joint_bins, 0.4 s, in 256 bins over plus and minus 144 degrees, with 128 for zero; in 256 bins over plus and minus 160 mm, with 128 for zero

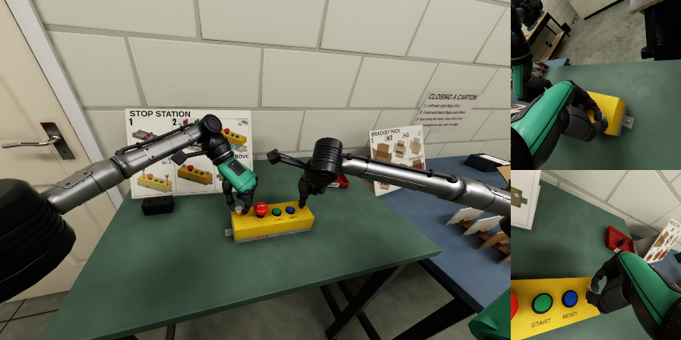R joints 88 79 -77 131 53 -94 91, 451 -317 958, 0 0 -100, 76 -65 0, 8, tips 16 30 124, 15 61 125, 6 44 62, -10 42 56, -22 41 51. L joints 97 -5 -84 47 122 -92 -88, 477 -130 960, 0 -1 -100, 78 62 -1, 7, tips 20 -31 124, 16 -62 125, 7 -45 63, -10 -42 56, -22 -42 51. Torso joints 225. Base. Camera 154 -34 1297, 78 -33 -53, -36 -93 5

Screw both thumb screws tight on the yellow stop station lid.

126 139 129 128 137 153 93 32 128 118 130 127 137 130 128 128 129 128 128 128 128 128 128 129 142 125 152 122 151 163 30 128 137 130 127 119 130 128 128 128 128 129 129 128 128 128 128 128 128 128
